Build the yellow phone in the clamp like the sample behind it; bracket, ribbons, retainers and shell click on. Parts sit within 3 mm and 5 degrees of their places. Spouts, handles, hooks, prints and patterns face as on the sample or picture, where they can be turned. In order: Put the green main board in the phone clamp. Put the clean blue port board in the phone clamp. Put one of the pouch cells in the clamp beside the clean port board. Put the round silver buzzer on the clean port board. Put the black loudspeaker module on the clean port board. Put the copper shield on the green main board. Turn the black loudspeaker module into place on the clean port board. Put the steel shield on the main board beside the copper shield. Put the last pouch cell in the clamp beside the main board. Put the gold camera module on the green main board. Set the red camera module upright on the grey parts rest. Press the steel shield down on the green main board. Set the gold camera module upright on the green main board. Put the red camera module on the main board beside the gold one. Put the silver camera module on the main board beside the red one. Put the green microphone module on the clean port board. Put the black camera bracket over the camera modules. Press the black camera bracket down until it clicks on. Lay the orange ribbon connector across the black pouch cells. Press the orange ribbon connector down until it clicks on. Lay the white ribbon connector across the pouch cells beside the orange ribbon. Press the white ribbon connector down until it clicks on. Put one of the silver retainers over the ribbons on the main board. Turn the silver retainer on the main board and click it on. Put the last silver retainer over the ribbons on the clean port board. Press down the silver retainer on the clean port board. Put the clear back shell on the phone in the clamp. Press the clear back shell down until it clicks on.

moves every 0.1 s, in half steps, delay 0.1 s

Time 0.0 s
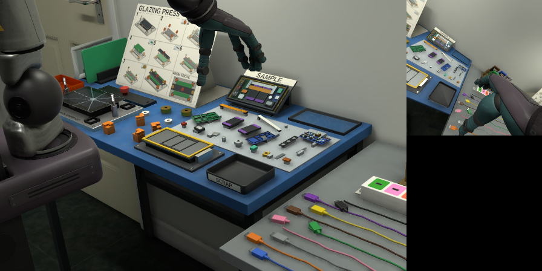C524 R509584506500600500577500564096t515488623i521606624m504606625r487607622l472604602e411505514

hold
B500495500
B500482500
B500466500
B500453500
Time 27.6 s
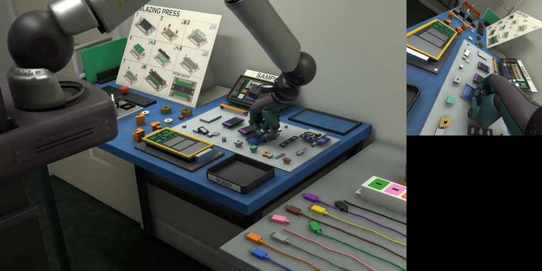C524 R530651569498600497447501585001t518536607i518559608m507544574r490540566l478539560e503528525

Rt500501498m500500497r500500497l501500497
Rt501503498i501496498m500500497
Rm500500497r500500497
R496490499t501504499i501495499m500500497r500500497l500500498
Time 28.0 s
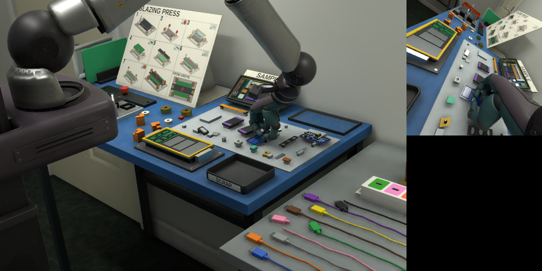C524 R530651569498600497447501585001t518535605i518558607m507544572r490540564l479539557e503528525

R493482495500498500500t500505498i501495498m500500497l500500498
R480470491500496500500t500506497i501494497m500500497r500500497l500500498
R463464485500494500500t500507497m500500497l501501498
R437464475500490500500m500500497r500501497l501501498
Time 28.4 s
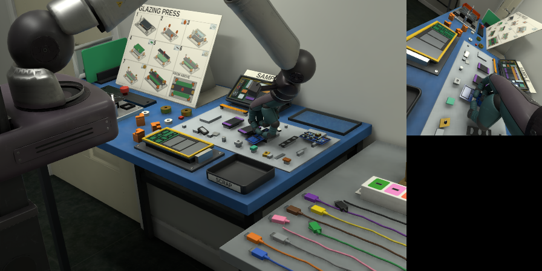C524 R529649569498600497446501584001t518535606i519557608m507544568r490540561l479539555e502526525

R414466467500486500500m500500497l500501498e474440482
R396474459500482500500e473440480
R387480454500482500500m500501498r499501498l500501498e474444478
R381488452500480500500e475452481
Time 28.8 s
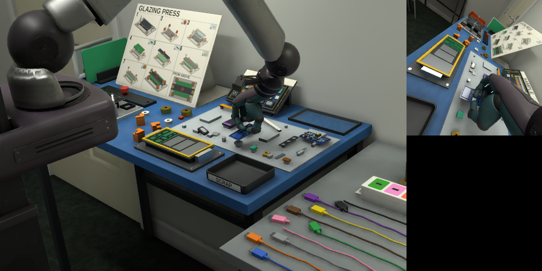C524 R517644565498600497441501581001t517535606i519557608m507544564r491541558l479541552e498517523

R381494452499480502500e478460484
R393502456499482502500t501507497m500500499r500502499l500500499e484472486
R407508463499484502500e491484490
R431512473e498496493
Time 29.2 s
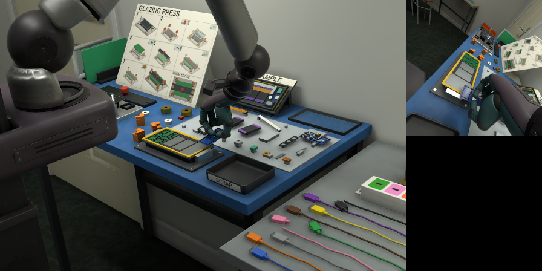C524 R498643557498600497432501574002t517535606i519557608m507545563r490542556l479542551e494510520

R454514481500492500500e503502497
R474510489e504504499
Re504504501
R494502498
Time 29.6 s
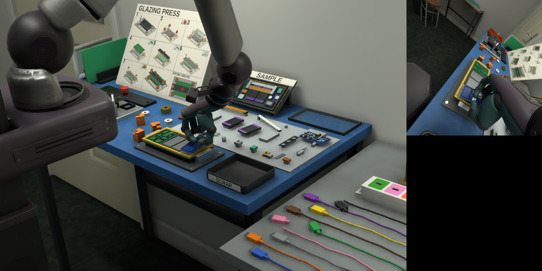C524 R489645553498600497429501570001t518535606i519557608m507545563r490543556l478541550e494509519

hold
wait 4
R501500496
hold
hold
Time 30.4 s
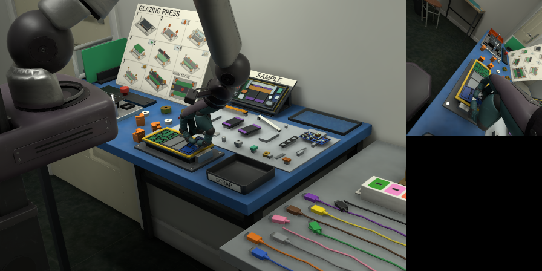C524 R489645553498600497428501570001t518535606i519557608m507545563r490543556l478541550e494510519

hold
R498500499
hold
hold
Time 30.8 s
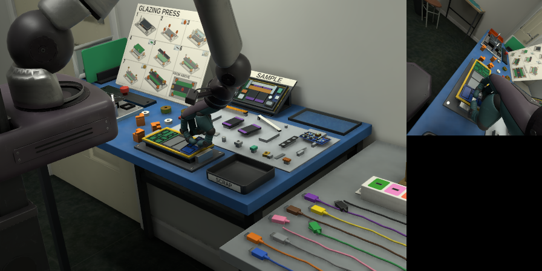C524 R489645553498600497428501570001t518535606i519557608m507545563r490543556l478541550e494510519

R498500499496502501500
R498502499488508504500
R497504501485510505500
R499506502
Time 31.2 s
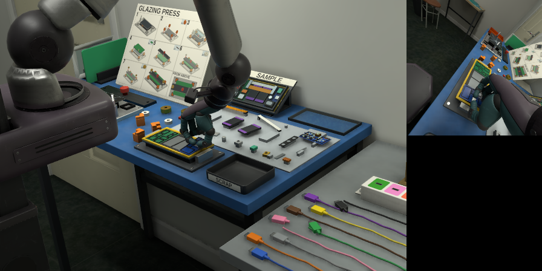C524 R489646553497600493430503571001t518535606i519557608m507545563r490543556l478541550e494510520

R498506499
R499506497
R499506497
hold
